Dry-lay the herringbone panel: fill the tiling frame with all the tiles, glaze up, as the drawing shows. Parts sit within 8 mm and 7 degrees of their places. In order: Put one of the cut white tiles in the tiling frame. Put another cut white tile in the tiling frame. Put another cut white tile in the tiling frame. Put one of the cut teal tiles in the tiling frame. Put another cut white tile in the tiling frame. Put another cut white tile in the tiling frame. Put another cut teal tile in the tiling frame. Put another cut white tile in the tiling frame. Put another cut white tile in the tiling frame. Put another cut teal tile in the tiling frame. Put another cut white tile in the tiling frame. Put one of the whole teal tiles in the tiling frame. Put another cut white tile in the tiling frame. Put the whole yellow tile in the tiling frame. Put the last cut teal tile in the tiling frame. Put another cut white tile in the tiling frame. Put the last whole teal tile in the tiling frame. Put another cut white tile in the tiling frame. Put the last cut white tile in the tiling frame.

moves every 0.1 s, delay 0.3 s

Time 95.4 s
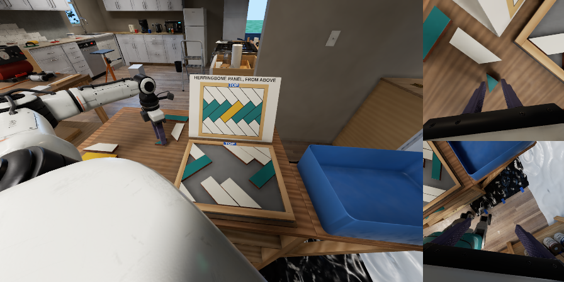C541 R579546230500600500570500429128e581476154 L438612378500600500564500423044e394540318 E546542

hold
L501500500
hold
L501500500
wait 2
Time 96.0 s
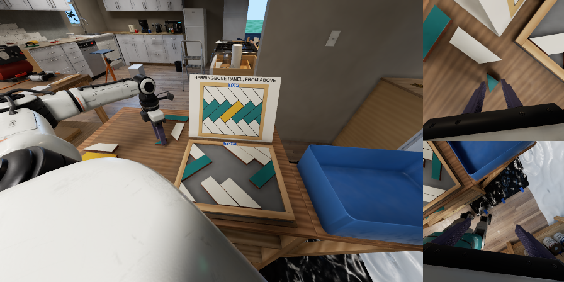C541 R579546230500600500570500429128e581476155 L438612378500600500564500423044e394540317 E546542

hold
L500502500
L499505500
L499507500
L500507500500500500460
L500504500500500500460
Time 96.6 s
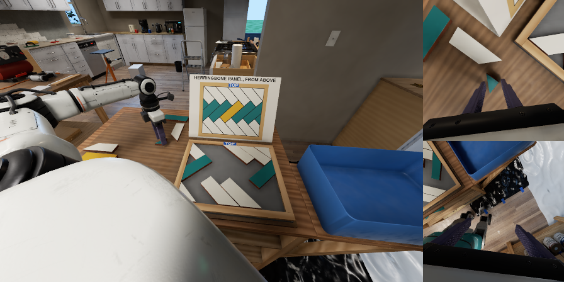C541 R579546230500600500570500429128e581476155 L438613378500600500564500423044e394540318 E546542

L500501500500499500460
hold
L500500500500500500468
hold
